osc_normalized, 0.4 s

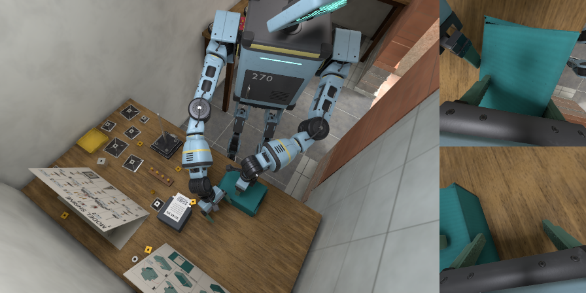R 640 -136 58, 19 50 -85, 82 -56 -14, 110. L 521 -55 108, 2 -4 -100, -92 38 -3, 82. Base. Camera 917 -154 1116, -50 -3 -86, -16 98 6

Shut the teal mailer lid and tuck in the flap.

[0.000, 0.000, 0.000, 0.000, 0.000, 0.000, -1.00, 0.000, 0.001, 0.001, 0.003, -0.004, -0.001, -0.45, 0.000, 0.000, 0.000]
